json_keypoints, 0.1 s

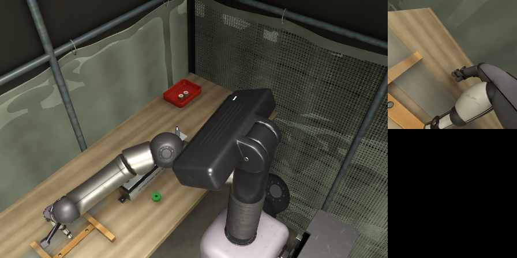R 541 195 51, 0 0 -100, 100 -1 0, 81, tips 12 -10 103, 20 89 104, 5 90 105, -8 34 55. Base. Camera -101 347 977, 44 -55 -71, -79 -62 -1
{"arm": {"points": [540.5, 194.6, 171.1, 490.3, 194.9, 51.1, 590.9, 194.2, 51.2], "thumb": [12.3, -10.0, 103.1], "index": [19.7, 89.4, 104.2], "middle": [5.1, 89.5, 105.3], "ring": [-8.0, 33.7, 54.9]}, "base": [0.0, 0.0, 0.000]}

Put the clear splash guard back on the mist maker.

{"arm": {"points": [539.3, 194.2, 160.0, 492.9, 194.7, 39.9, 586.0, 194.0, 40.0], "thumb": [12.3, -2.0, 104.6], "index": [19.7, 83.9, 105.2], "middle": [5.2, 85.6, 105.3], "ring": [-8.1, 33.6, 55.0]}}
